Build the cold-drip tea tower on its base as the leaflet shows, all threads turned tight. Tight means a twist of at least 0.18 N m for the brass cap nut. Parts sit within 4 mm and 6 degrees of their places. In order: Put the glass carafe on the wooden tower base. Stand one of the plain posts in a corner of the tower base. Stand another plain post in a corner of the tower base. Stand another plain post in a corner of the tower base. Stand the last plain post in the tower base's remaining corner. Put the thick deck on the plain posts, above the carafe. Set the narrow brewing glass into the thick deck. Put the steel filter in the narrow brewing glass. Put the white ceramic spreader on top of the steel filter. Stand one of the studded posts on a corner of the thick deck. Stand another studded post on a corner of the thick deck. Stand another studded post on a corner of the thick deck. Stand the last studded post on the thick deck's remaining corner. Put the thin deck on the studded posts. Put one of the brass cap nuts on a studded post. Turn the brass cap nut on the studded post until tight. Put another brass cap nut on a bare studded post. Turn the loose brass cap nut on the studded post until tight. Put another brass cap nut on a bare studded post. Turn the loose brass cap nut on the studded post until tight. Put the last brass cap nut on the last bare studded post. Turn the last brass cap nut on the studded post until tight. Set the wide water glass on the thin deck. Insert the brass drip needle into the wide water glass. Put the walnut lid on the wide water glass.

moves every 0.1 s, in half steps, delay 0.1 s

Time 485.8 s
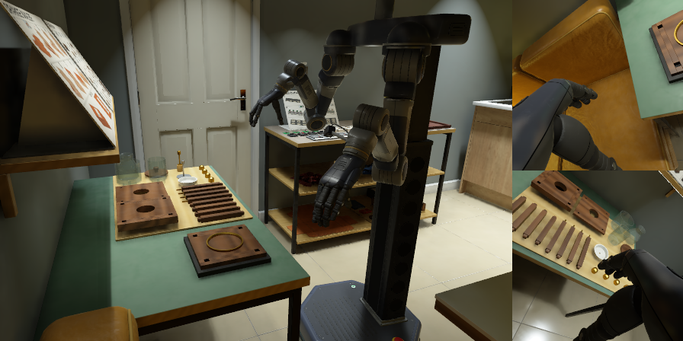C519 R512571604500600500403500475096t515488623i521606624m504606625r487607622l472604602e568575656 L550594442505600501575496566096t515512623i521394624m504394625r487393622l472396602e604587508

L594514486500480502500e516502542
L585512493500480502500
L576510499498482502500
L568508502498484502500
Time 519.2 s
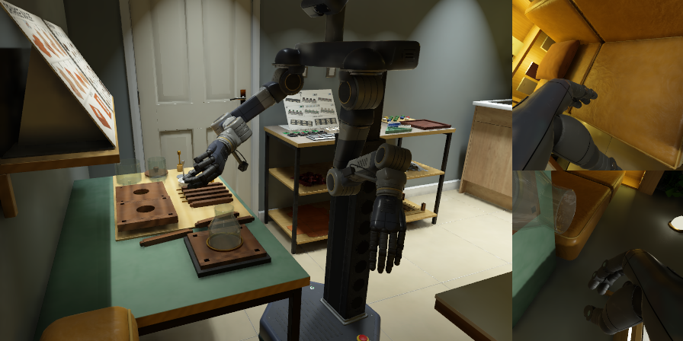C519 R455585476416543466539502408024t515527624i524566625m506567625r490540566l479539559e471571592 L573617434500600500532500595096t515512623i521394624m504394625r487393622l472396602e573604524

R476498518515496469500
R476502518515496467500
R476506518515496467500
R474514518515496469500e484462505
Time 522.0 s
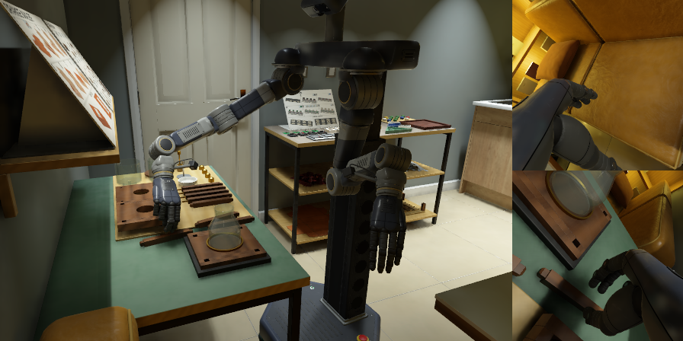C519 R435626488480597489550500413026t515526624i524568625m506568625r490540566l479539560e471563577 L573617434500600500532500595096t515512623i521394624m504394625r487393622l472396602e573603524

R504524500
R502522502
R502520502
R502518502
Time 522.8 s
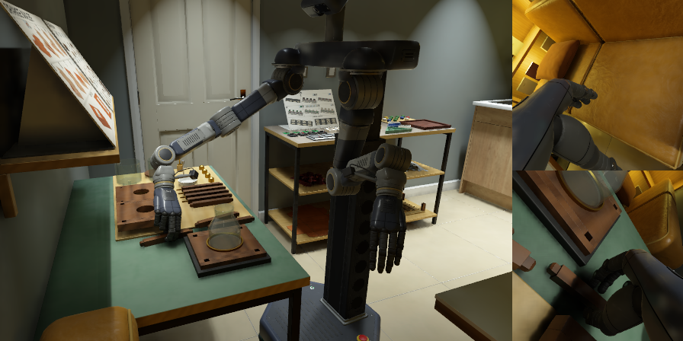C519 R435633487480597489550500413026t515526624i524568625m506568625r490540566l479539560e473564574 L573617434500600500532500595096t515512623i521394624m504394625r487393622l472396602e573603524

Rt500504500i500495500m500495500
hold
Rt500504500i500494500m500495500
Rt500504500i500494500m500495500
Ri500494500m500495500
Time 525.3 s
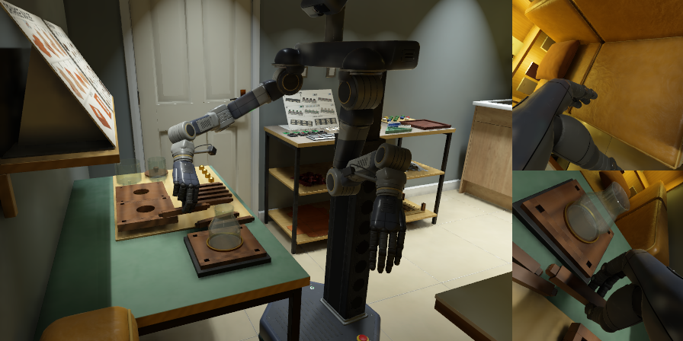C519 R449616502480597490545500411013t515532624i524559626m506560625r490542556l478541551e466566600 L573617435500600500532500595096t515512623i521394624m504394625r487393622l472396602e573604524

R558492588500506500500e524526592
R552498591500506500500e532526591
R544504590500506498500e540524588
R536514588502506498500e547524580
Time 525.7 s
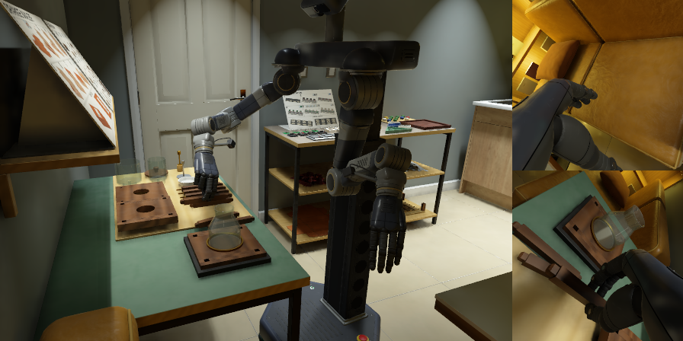C519 R461615521479597490540499409013t515532624i524559626m506560625r490542556l478541551e471572622 L573617435500600500532500595096t515512623i521394624m504394625r487393622l472396602e573604524

R529526575502506500500e548524567
R520542550
R510550527
R505544512
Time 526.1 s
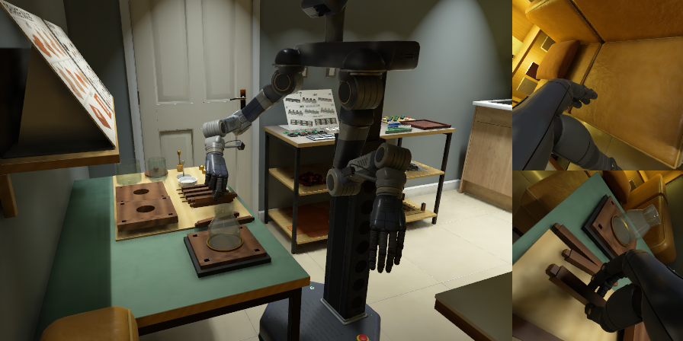C519 R467622535479597491537500407013t515532624i524559626m506560625r490542556l478541551e482577636 L573617435500600500532500595096t515512623i521394624m504394625r487393622l472396602e573604524

R502532504
R502516502
hold
hold
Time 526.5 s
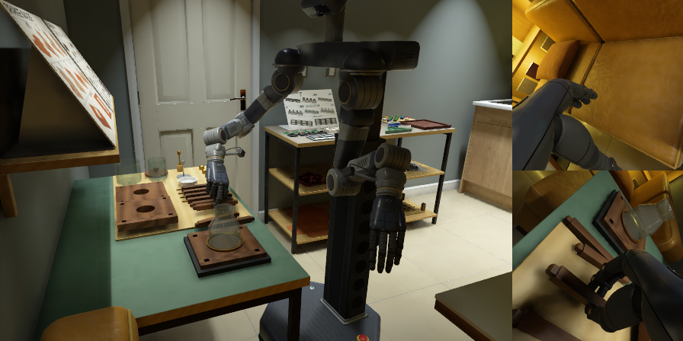C519 R467628536479597491537500407013t515532624i524559626m506560625r490542556l478541551e485580637 L573617435500600500532500595096t515512623i521394624m504394625r487393622l472396602e573604524

R500504500500502498500
R500512498498502498500
R502514498496502498500
R502512500
R502506502498502500500
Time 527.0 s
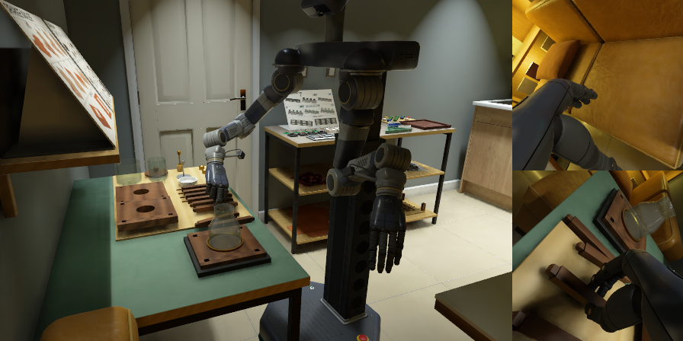C519 R467630535480598491536498407013t515532624i524559626m506560625r490542556l478541551e486581637 L573617435500600500532500595096t515512623i521394624m504394625r487393622l472396602e573604524

hold
hold
hold
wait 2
R502500498
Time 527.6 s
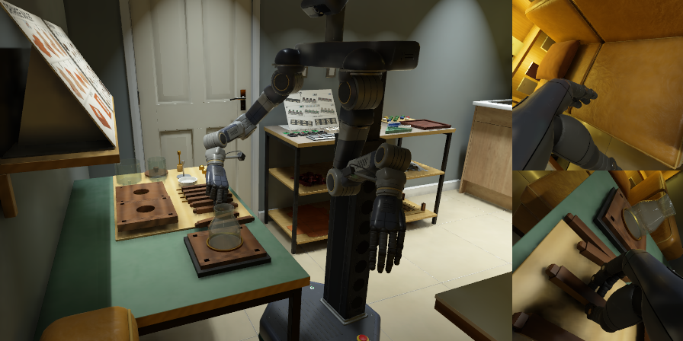C519 R467631535480598490535497406013t515532624i524559626m506560625r490542556l478541551e487582638 L573617435500600500532500595096t515512623i521394624m504394625r487393622l472396602e573604524

hold
hold
hold
Rt501508498i499495499m500496499r500501500
Rt500501500i500499500m500499500r500500499
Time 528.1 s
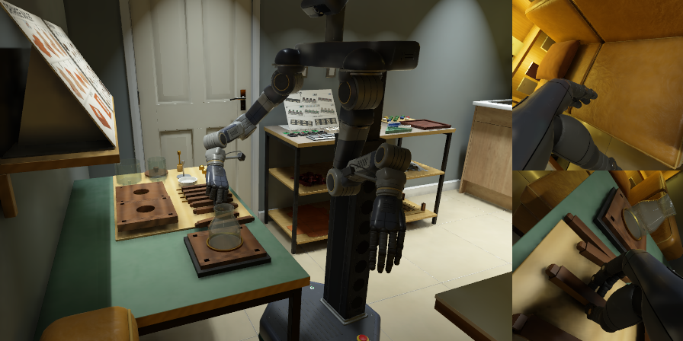C519 R467631535480598490535497406013t515532624i524560626m506560625r490542556l478541551e487582637 L573617435500600500532500595096t515512623i521394624m504394625r487393622l472396602e573604524

Rt500498500i500501500m500501500r500499500
Rt500498500i500503500m500503500r500499500
Rt500497500i500504500m500504500
Rt500495500i500507500m500506500r500500502l500499501
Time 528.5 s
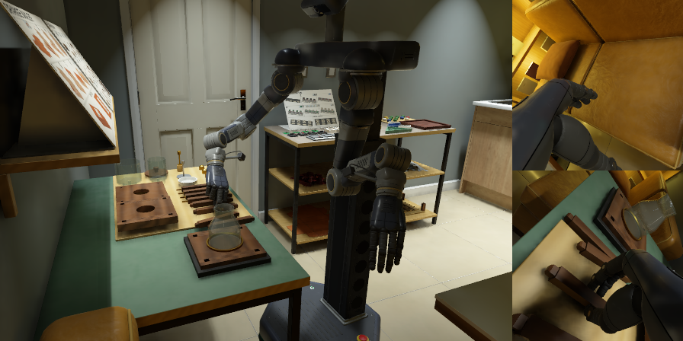C519 R467631535480598490535497406018t515529624i524562626m506563626r490541556l478541551e487582637 L573617435500600500532500595096t515512623i521394624m504394625r487393622l472396602e573604524

Rt500497500r500499504l501497503
Rr500499507l500499505
Rl500499504
Rr500500504l500500502
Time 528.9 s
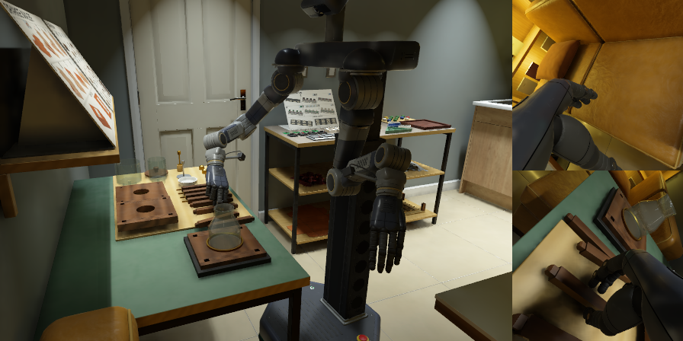C519 R467631535480598490535497406027t515526624i524568626m506568626r490540562l478539555e487582637 L573617435500600500532500595096t515512623i521394624m504394625r487393622l472396602e573604524

Rr500500502l501500502
Rr500500502
Ri499500499r500500502l501500502
Rl500500502
hold
R500488500502500498500
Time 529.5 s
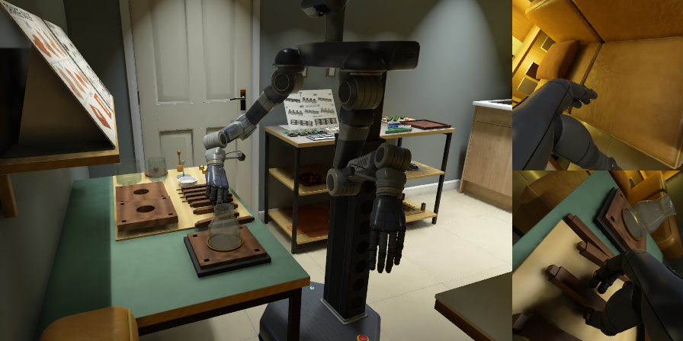C519 R467631535480598490535497406027t515525624i523568625m506568626r490540566l479539559e487582637 L573617435500600500532500595096t515512623i521394624m504394625r487393622l472396602e573604524

R498472500502500496500
R488466497505498490500
R477472492508498481500
R465484487512500475500
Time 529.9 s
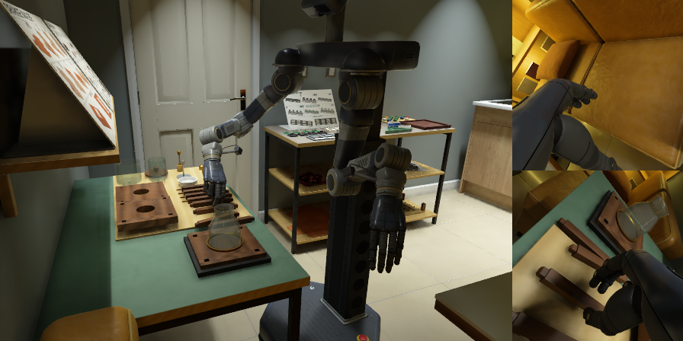C519 R465626535486599493536498407027t515526624i523568625m506568626r490540566l479539559e484579636 L573617435500600500532500595096t515512623i521394624m504394625r487393622l472396602e573604524

R461492485515498469500
R461494485515498469500
R463494485513500471500e459468440
R471496487510500475500
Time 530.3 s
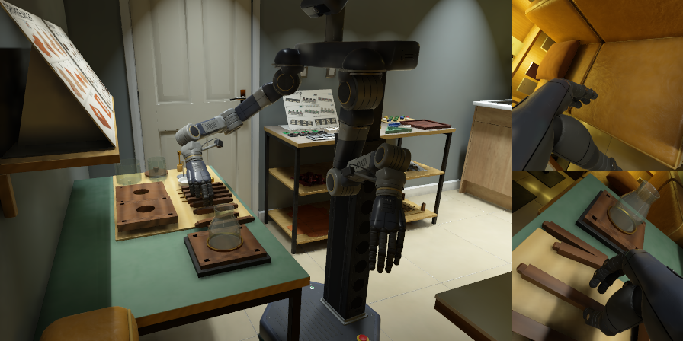C519 R457624532509600504536500407027t515526624i523568625m506568626r490540566l479539559e473573624 L573617435500600500532500595096t515512623i521394624m504394625r487393622l472396602e573604524

R479496492508500483500
R488498497505500490500
R496498500
hold
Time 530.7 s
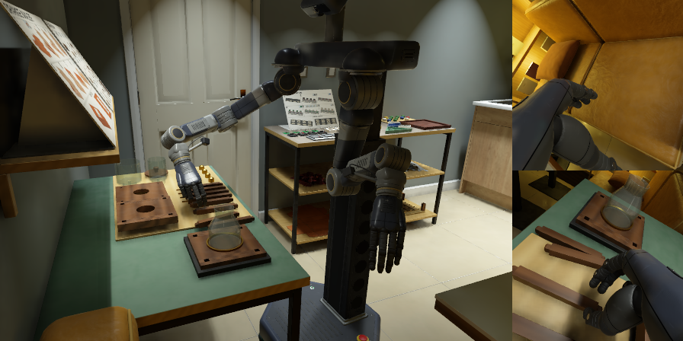C519 R453624530521597509536500407027t515526624i523568625m506568626r490540566l479539559e468569615 L573617435500600500532500595096t515512623i521394624m504394625r487393622l472396602e573604524

hold
R502512500
R502524500498498500500
R502526500
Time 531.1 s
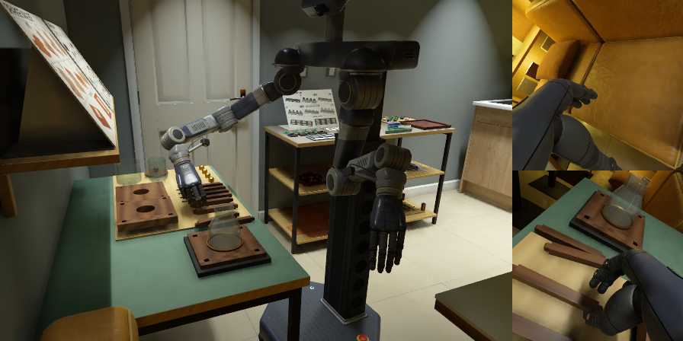C519 R453625530521597509537500407027t515526624i523568625m506568626r490540566l479539559e468569615 L573617435500600500532500595096t515512623i521394624m504394625r487393622l472396602e573604524

R502522500
R502520500
R502518500
R500510502
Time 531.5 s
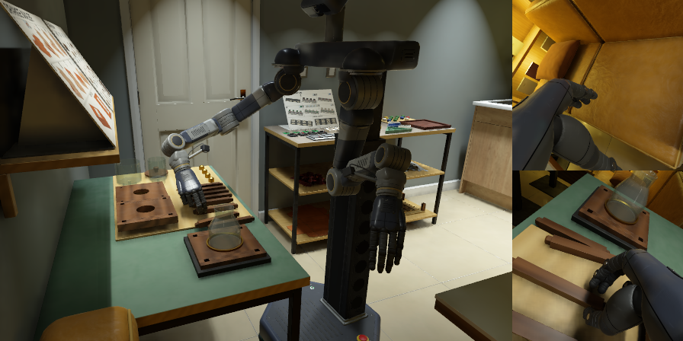C519 R453631530521597508537499407027t515526624i523568625m506568626r490540566l479539559e470572613 L573617435500600500532500595096t515512623i521394624m504394625r487393622l472396602e573604524

hold
hold
Rt500504500i500497500m500495500
Rt500505500i500496500
Rt500505500m500494500
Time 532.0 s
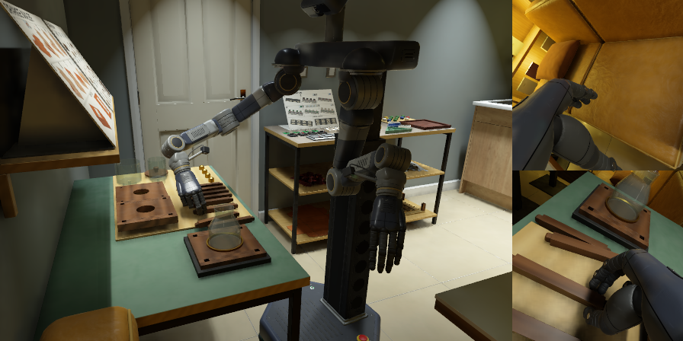C519 R453631530521597508537500407023t515527624i523566625m506565626r490540566l479539559e470572613 L573617435500600500532500595096t515512623i521394624m504394625r487393622l472396602e573604524

Rt500504500i500496500m500494500
Rt500504500i500496500m500494500
Rt500499500i500496500m500500499
Ri500496500
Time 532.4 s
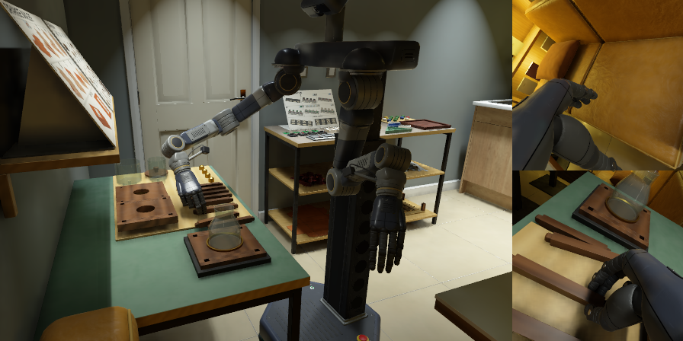C519 R453631530521597508537500407015t515530625i523562625m506560626r490540566l479539559e470572613 L573617435500600500532500595096t515512623i521394624m504394625r487393622l472396602e573604524

Ri500496500
Rt501510498i500498499m500494499r500500499
Rt502519495i499495498m500491497r500500497l500500498
Rt503524492i499492497m500489496l501500497
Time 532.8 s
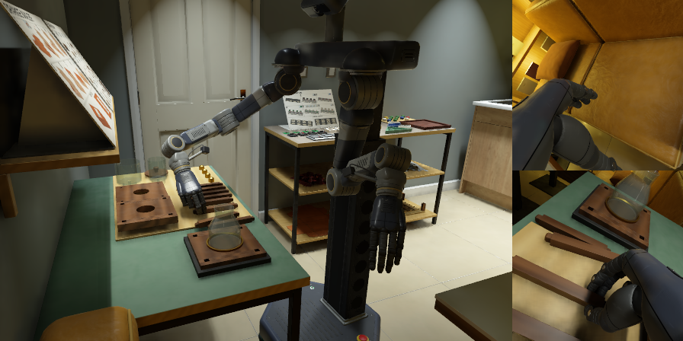C519 R453631530521597508537500407014t515531625i524560625m506560625r490540566l479539559e470572613 L573617435500600500532500595096t515512623i521394624m504394625r487393622l472396602e573604524

Rt502522492i498491496r500500497
Ri498490496m499488495r500500497l501501497
Rr500500497
Rr500500497l500500498
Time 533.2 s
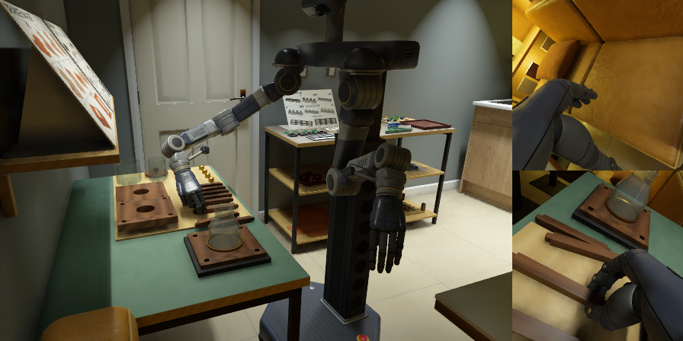C519 R453631530521597508537500407012t515532624i523560625m506560625r490540562l479540555e470572613 L573617435500600500532500595096t515512623i521394624m504394625r487393622l472396602e573604524

R502496500r500500497l500500498
R502480500
R502460500i499490497r500501498l500501498e489482509
R502442500500500504500e485474513
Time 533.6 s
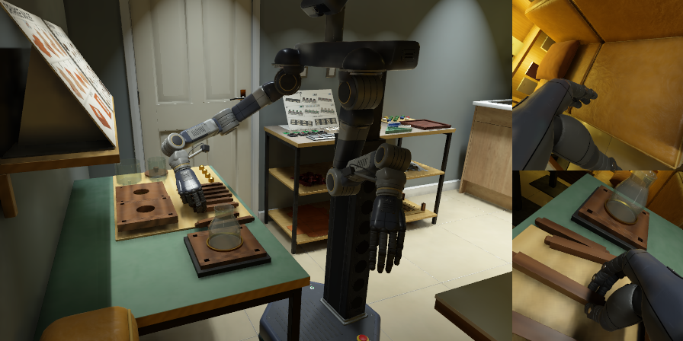C519 R453629529521597508537499407012t515532624i523560625m506559625r490540558l479540553e470572613 L573617435500600500532500595096t515512623i521394624m504394625r487393622l472396602e573604524

R502434496497500506500e489476515
R501434488493500515500t501521493r500501499l500501499e491480515
R502438478490500525500e492482517
R504448474489500531500e495484516
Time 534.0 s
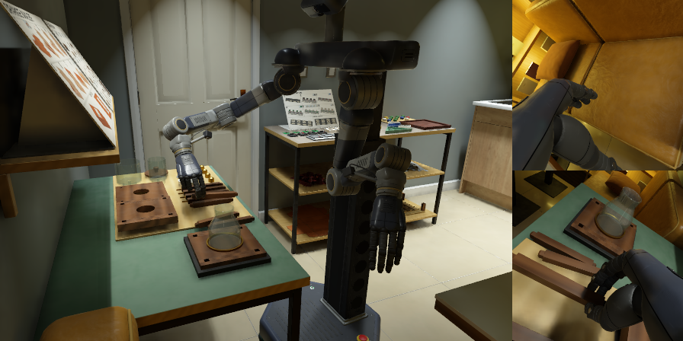C519 R453615527512599504537500407012t515532624i524560625m506559625r490541557l478541552e467567617 L573617435500600500532500595096t515512623i521394624m504394625r487393622l472396602e573604524

R504460472487500533500r499501499e497488514
R504464472485500533500
R504464472487500533500
R502466474487500533500
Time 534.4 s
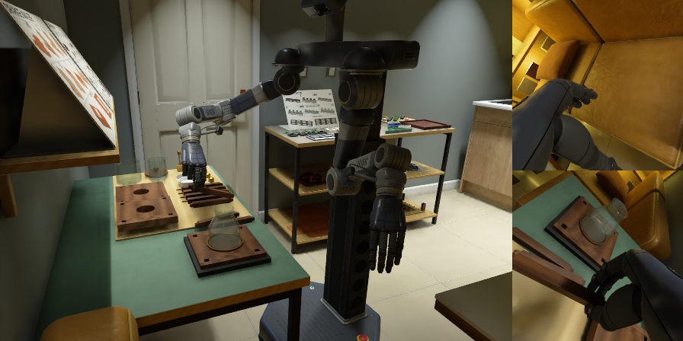C519 R453605520483598494537500407012t515532624i524560625m506559625r490542556l478542551e466563620 L573617435500600500532500595096t515512623i521394624m504394625r487393622l472396602e573603524

R502468472485500533500
R504470472485500533500
R504472472487500533500e496494498
R504474472487500533500e496496496
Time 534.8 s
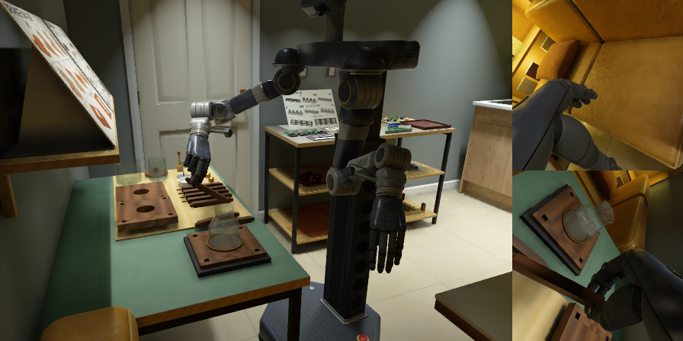C519 R452599514462591485537500407012t515532624i524560625m506559625r490542556l478542551e466563621 L573617435500600500532500595096t515512623i521394624m504394625r487393622l472396602e573603524

R502474472485500533500
R504476472485500533500
R502478472487500533500
R502482472487500533500
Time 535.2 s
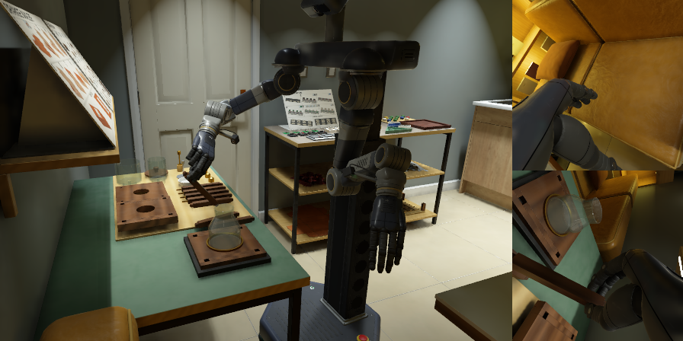C519 R451593507441577476537500407012t515532624i524560625m506559625r490542556l478542551e466564619 L573617435500600500532500595096t515512623i521394624m504394625r487393622l472396602e573604524

R502484472487500535500
R502486472487500535500
R502488472485500533500
R503490470485500533500
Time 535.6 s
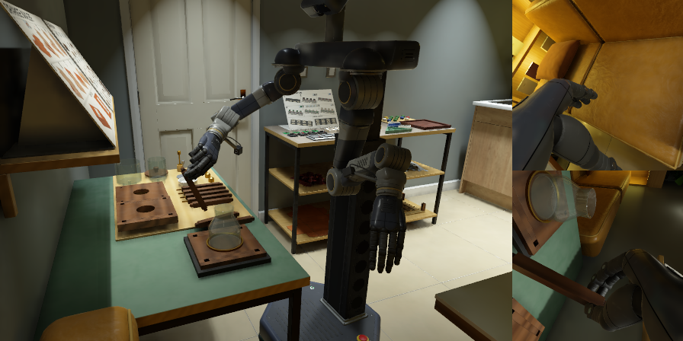C519 R451589500424557470537500407012t515532624i524560625m506559625r490542556l478542551e469570615 L573617435500600500532500595096t515512623i521394624m504394625r487393622l472396602e573604524

R503492466487500535500
R506492452487500535500
R516492437487500533500
R527496422490500525500e524522428
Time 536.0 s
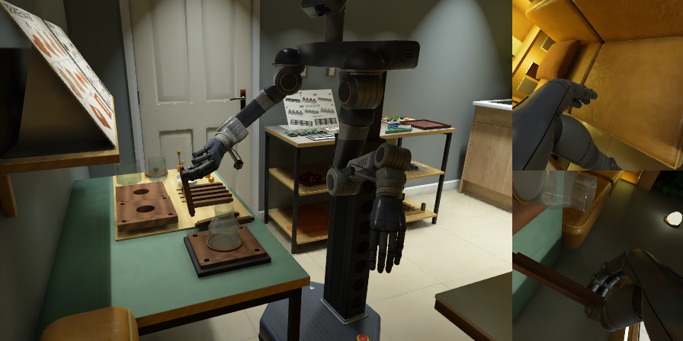C519 R451586490412533465537500407012t515532624i524560625m506559625r490542556l478542551e476580609 L573617435500600500532500595096t515512623i521394624m504394625r487393622l472396602e573604524

R536498411495500516500
R541496405497500508500
R541496405
R542498409
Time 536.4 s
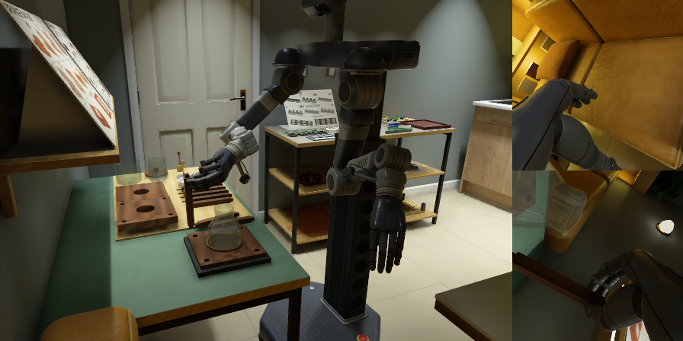C519 R459586470409523464537501407012t515532624i524560625m506559625r490542556l478542551e480582591 L573617434500600500532500595096t515512623i521394624m504394625r487393622l472396602e573603524

R542502413t500521493m499488494r500501499
R540514429
R539524447
R531528467e521494466
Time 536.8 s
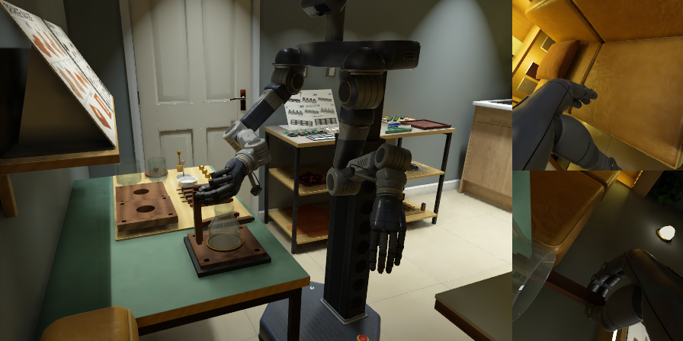C519 R467589452409523465537501407012t515532624i524560625m506559625r490543556l478542551e485577572 L573617434500600500532500595096t515512623i521394624m504394625r487393622l472396602e573603524

R524526484e514498479
R510514495
R504502500
hold
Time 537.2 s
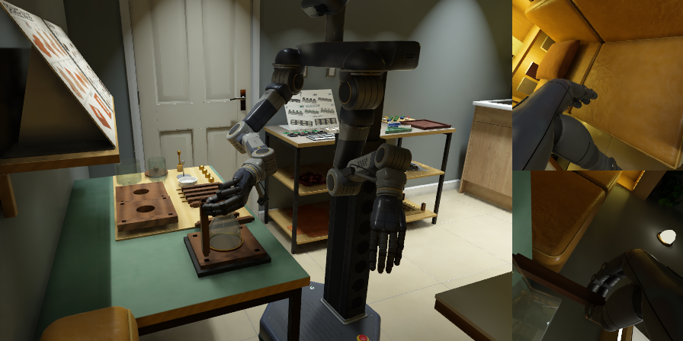C519 R471593448409522464537500407012t515532624i524560625m506559625r490543556l478542551e489577566 L573617434500600500532500595096t515512623i521394624m504394625r487393622l472396602e573604524

hold
hold
hold
R500498504
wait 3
R504508504500498502500
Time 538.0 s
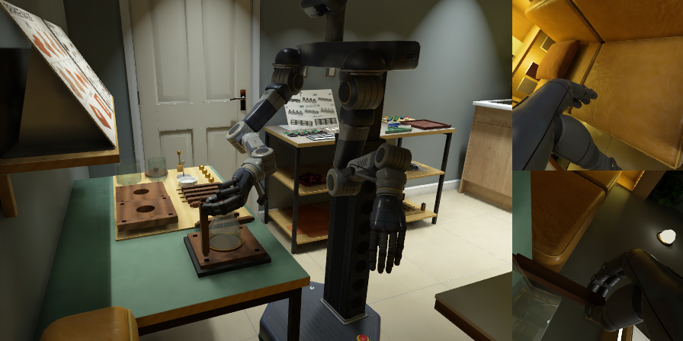C519 R471593448409523464537500407012t515532624i524560625m506559625r490543556l478542551e489577566 L573617434500600500532500595096t515512623i521394624m504394625r487393622l472396602e573604524

R506516505502496502500
R504518504
R502512502
R504510502
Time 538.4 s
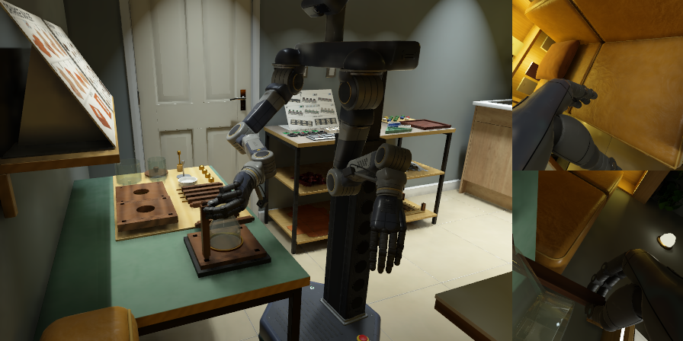C519 R472596449410522463538502408012t515532625i524560625m506559625r490543556l478542551e489578567 L573617434500600500532500595096t515512623i521394624m504394625r487393622l472396602e573604524

R502510502
R500512502
R500510502
hold
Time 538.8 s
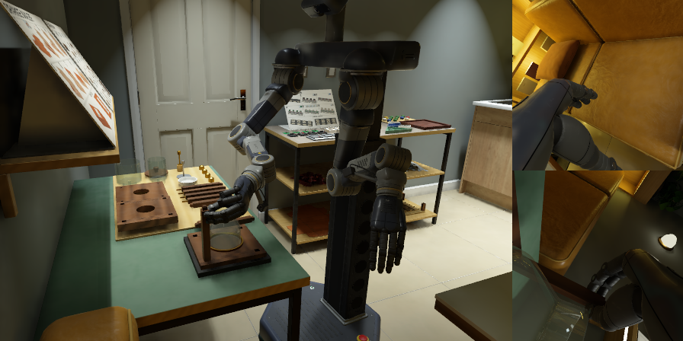C519 R472599449410522463538502408012t515532625i524560625m506559625r490543556l478542551e490579567 L573617434500600500532500595096t515512623i521394624m504394625r487393622l472396602e573604524

R502502504
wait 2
Rt501516495i499494498m500490496
Rt500506499i500498500m500497499
Rt500499500i500501500m500501500
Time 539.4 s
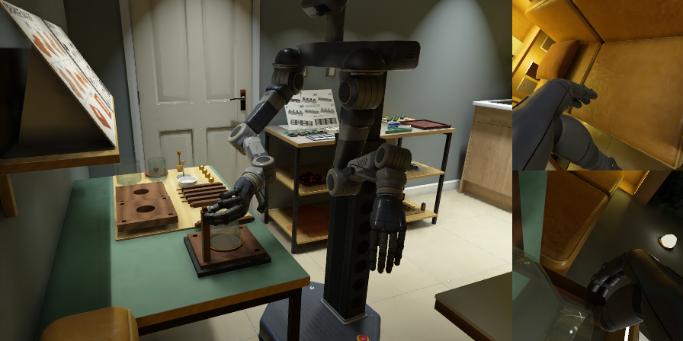C519 R472600449410522463539501408013t514531625i524560625m506559625r490543556l478542551e490579567 L573617434500600500532500595096t515512623i521394624m504394625r487393622l472396602e573604524

Rt500498500i500502500m500502500
Rt500497500i500503500m500503500
Rt500497500i500504500m500504500
Rt501496500i500506500m500507500r500499504l501498502
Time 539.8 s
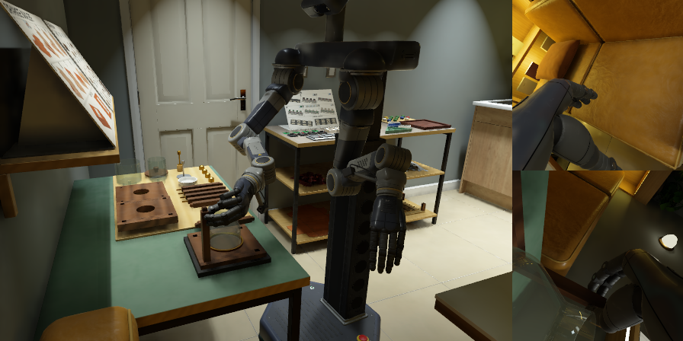C519 R472600449410522463538502408019t514528625i524563625m506562626r490543556l478542551e490579567 L573617434500600500532500595096t515512623i521394624m504394625r487393622l472396602e573604524

Rr500499503l501497503
Rr500498506l500498505
Rr500499504
Rl501500503
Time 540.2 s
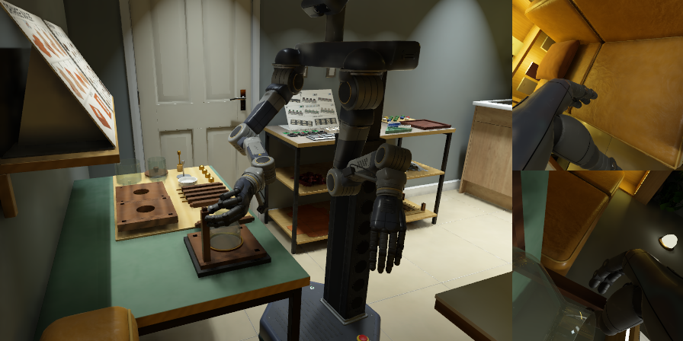C519 R472600449410522463539502408028t515525625i524568625m506568626r490541561l478539555e490579567 L573617434500600500532500595096t515512623i521394624m504394625r487393622l472396602e573604524

Rm501500500r500500502l501500502
Rr500500502
Rr500500502l500500502
Rr500500502
R504494502t500503500m500499500r500500502
R513484507t500502500i500499500m500498500
R521470514
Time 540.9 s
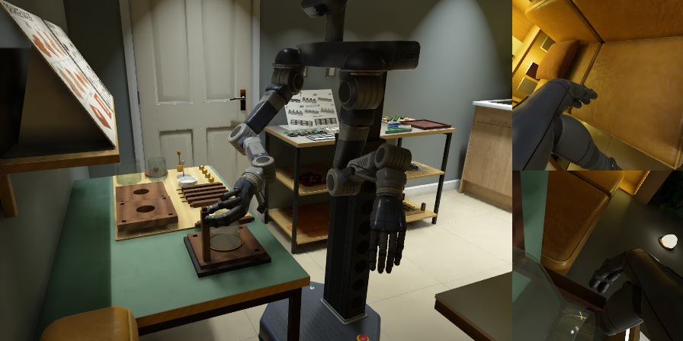C519 R472600449410522463539502408027t515525625i524568625m507568626r490541565l479539559e490579567 L573617434500600500532500595096t515512623i521394624m504394625r487393622l472396602e573604524

R519464534
R511462555
R493472578
R478486592e481528583
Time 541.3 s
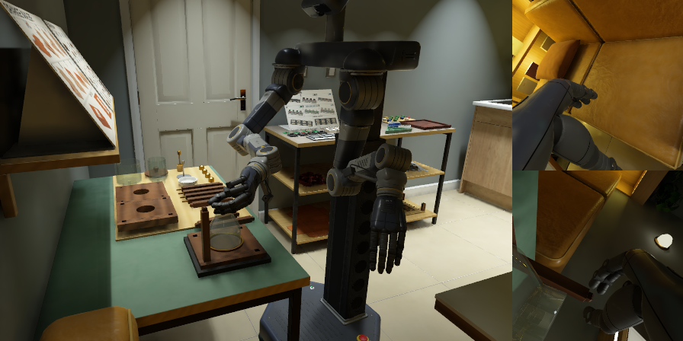C519 R476592457410522462539501408025t515527625i524567625m507567626r490541566l479539559e487583577 L573617434500600500532500595096t515512623i521394624m504394625r487393622l472396602e573604524

R469492600500502500500e484526591
R467494599502502496500
R468498594507500487500
R470504586512498477500
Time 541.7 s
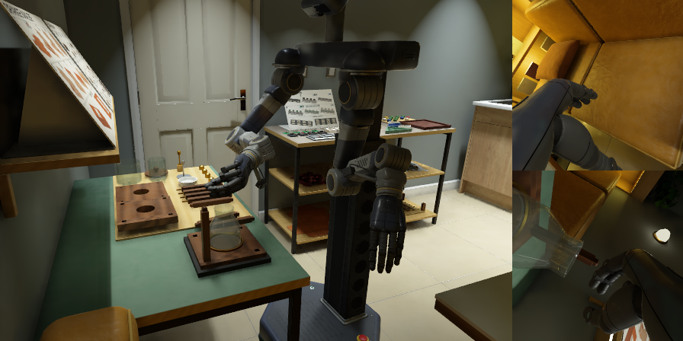C519 R470590476410524463539501408025t515527625i524567625m507567626r490541566l479539559e485587593 L573617434500600500532500595096t515512623i521394624m504394625r487393622l472396602e573604524

R474510570517498471500
R479512552519498470500
R485514537519498470500e458458522
R488516527517498467500
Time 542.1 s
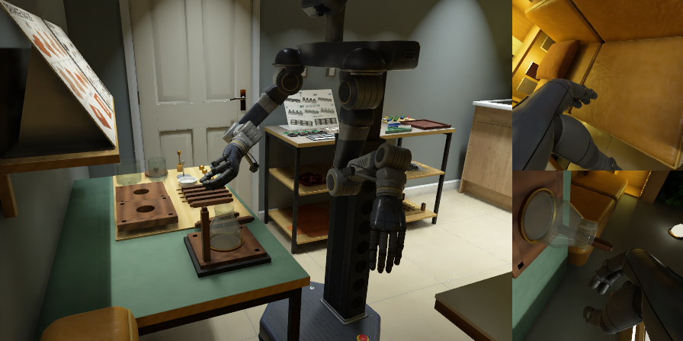C519 R464594492419547465541504409025t515527625i524567625m507567626r490541566l479539559e478582607 L573617435500600500532500595096t515512623i521394624m504394625r487393622l472396602e573604524

R490516521517498467500
R490516517517498469500
R491516513517496469500
R491516511517496467500
